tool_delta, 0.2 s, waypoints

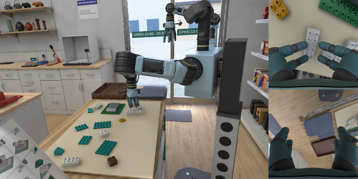R 265 92 1426, 0 100 0, -53 0 -85, 112, tips 19 -66 131, 19 66 131, -19 66 131, -19 -66 131. L -35 467 1055, -1 100 0, -19 0 98, 20, tips 19 18 109, 19 -18 109, -19 -18 109, -19 18 109. Base. Camera 518, -2 31 95, 100 6 0

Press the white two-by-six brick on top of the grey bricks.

R500500500 L491490502501500520501t500500500i500500500m500501500r500500500
